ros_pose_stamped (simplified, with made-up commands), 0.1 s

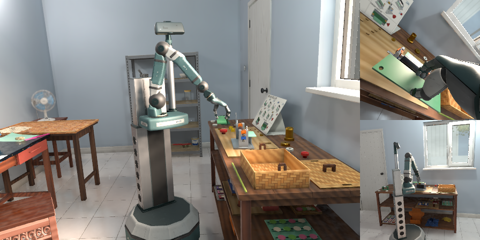R 321 337 205, 1 1 -100, 64 77 1, 41, tips 13 20 124, 24 74 125, 7 78 125. Base. Camera 1685 -710 543, -86 47 -20, 48 87 -5
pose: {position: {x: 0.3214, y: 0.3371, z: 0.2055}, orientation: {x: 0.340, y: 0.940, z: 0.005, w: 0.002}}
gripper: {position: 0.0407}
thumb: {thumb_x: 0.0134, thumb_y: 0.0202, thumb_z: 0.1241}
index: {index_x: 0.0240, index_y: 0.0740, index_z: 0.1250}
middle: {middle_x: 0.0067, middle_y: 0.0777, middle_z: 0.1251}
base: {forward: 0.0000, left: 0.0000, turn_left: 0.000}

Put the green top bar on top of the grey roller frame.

pose: {position: {x: 0.3418, y: 0.3693, z: 0.2104}, orientation: {x: 0.340, y: 0.940, z: 0.004, w: -0.002}}
gripper: {position: 0.0262}
thumb: {thumb_x: 0.0175, thumb_y: 0.0483, thumb_z: 0.1156}
index: {index_x: 0.0227, index_y: 0.0613, index_z: 0.1222}
middle: {middle_x: 0.0056, middle_y: 0.0629, middle_z: 0.1205}
